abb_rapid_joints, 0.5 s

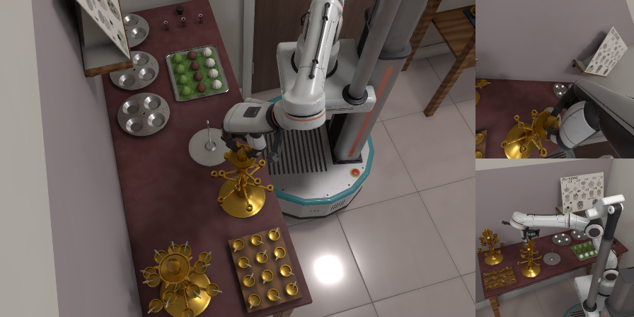R joints -72 19 75 -74 115 67, 362 491 308, 1 2 -100, 85 -53 0, 12, tips 20 43 176, 23 88 177, 9 64 89, -14 61 80, -31 59 73. Torso joints 453. Base. Camera 413 1077 1358, -3 -47 -88, -100 7 0
MoveAbsJ [-71.9,19.2,75.4,-73.9,114.9,66.7], vmax, fine, tool0;
g_MoveTo 11.5;
Set_thumb [19.8,43.1,175.9];
Set_index [22.5,87.6,177.4];
Set_middle [9.4,64.3,89.0];
Set_ring [-14.4,60.9,79.7];
Set_little [-31.0,59.2,72.6];
Set_torso [452.5];
Set_base [0.0,0.0,0.0];

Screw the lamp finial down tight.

MoveAbsJ [-71.6,19.2,75.0,-74.2,115.5,66.3], vmax, fine, tool0;
g_MoveTo 16.1;
Set_thumb [20.0,39.5,176.2];
Set_index [22.5,90.9,177.6];
Set_middle [9.4,64.4,89.1];
Set_ring [-14.9,60.8,79.7];
Set_little [-30.4,59.1,72.7];
Set_base [0.0,0.1,0.0];
